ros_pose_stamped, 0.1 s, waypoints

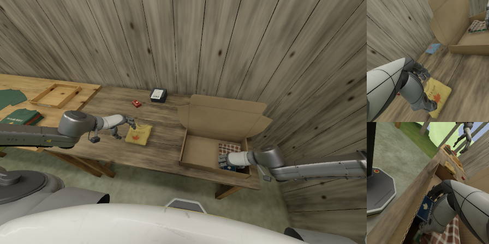R 393 -207 42, 9 0 -100, 4 100 0, 67, tips 12 11 133, 25 94 135, 6 94 135, -11 89 131. L 442 366 184, 8 -5 -100, -85 51 -9, 68, tips 12 -9 134, 25 -93 136, 7 -94 135, -12 -94 131. Base. Head 9 52. Camera 129 12 731, 61 9 -79, 15 -99 0
right_pose: {position: {x: 0.3925, y: -0.2074, z: 0.0423}, orientation: {x: 0.020, y: 0.999, z: 0.000, w: 0.044}}
right_gripper: {position: 0.0668}
right_thumb: {thumb_x: 0.0121, thumb_y: 0.0107, thumb_z: 0.1335}
right_index: {index_x: 0.0251, index_y: 0.0935, index_z: 0.1354}
right_middle: {middle_x: 0.0064, middle_y: 0.0939, middle_z: 0.1353}
right_ring: {ring_x: -0.0113, ring_y: 0.0895, ring_z: 0.1314}
left_pose: {position: {x: 0.4418, y: 0.3660, z: 0.1843}, orientation: {x: -0.491, y: 0.870, z: -0.041, w: 0.022}}
left_gripper: {position: 0.0683}
left_thumb: {thumb_x: 0.0117, thumb_y: -0.0087, thumb_z: 0.1342}
left_index: {index_x: 0.0252, index_y: -0.0929, index_z: 0.1356}
left_middle: {middle_x: 0.0070, middle_y: -0.0935, middle_z: 0.1352}
left_ring: {ring_x: -0.0115, ring_y: -0.0941, ring_z: 0.1312}
base: {forward: 0.0000, left: 0.0000, turn_left: 0.000}
head: {pan: 0.150, tilt: 0.900}

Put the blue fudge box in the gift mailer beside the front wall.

right_pose: {position: {x: 0.3925, y: -0.2065, z: 0.0368}, orientation: {x: 0.020, y: 0.999, z: 0.001, w: 0.045}}
right_gripper: {position: 0.0531}
right_thumb: {thumb_x: 0.0081, thumb_y: 0.0207, thumb_z: 0.1325}
right_index: {index_x: 0.0248, index_y: 0.0877, index_z: 0.1354}
right_middle: {middle_x: 0.0063, middle_y: 0.0903, middle_z: 0.1351}
right_ring: {ring_x: -0.0112, ring_y: 0.0890, ring_z: 0.1313}
left_pose: {position: {x: 0.4419, y: 0.3665, z: 0.1840}, orientation: {x: -0.491, y: 0.870, z: -0.041, w: 0.021}}
left_gripper: {position: 0.0688}
left_thumb: {thumb_x: 0.0119, thumb_y: -0.0090, thumb_z: 0.1342}
left_index: {index_x: 0.0251, index_y: -0.0923, index_z: 0.1356}
left_middle: {middle_x: 0.0069, middle_y: -0.0937, middle_z: 0.1352}
left_ring: {ring_x: -0.0108, ring_y: -0.0941, ring_z: 0.1312}
base: {forward: 0.0001, left: -0.0003, turn_left: 0.000}
head: {pan: 0.143, tilt: 0.901}
